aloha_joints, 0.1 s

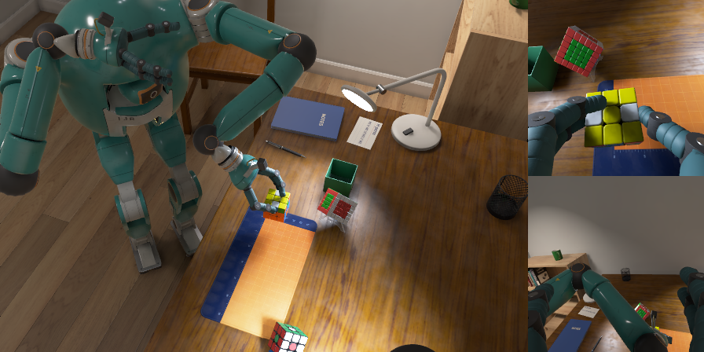R joints 96 39 -10 136 64 -76 136, 393 48 497, 43 90 -9, 89 -43 -12, 126, tips 0 -75 146, 12 74 147, -12 74 147. L joints 118 54 -98 110 -122 99 33, 569 218 114, 47 54 -70, 66 -74 -12, 40, tips 0 30 145, 12 -17 144, -12 -36 147. Torso joints 389. Camera 1262 -156 1136, -58 28 -76, 43 90 1
[2.053, 0.940, -1.709, 1.918, -2.122, 1.721, 0.572, 0.32, 0.000, 0.030, 0.145, 0.012, -0.017, 0.144, -0.012, -0.036, 0.147, 1.673, 0.674, -0.175, 2.376, 1.112, -1.324, 2.369, 1.00, 0.000, -0.075, 0.146, 0.012, 0.074, 0.147, -0.012, 0.074, 0.147, 0.389]

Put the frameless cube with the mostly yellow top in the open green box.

[2.069, 1.117, -1.728, 2.095, -2.148, 1.705, 0.541, 0.20, 0.000, 0.015, 0.141, 0.012, -0.017, 0.144, -0.012, -0.015, 0.143, 1.671, 0.674, -0.176, 2.377, 1.110, -1.324, 2.370, 1.00, 0.000, -0.075, 0.146, 0.012, 0.074, 0.147, -0.012, 0.074, 0.147, 0.390]
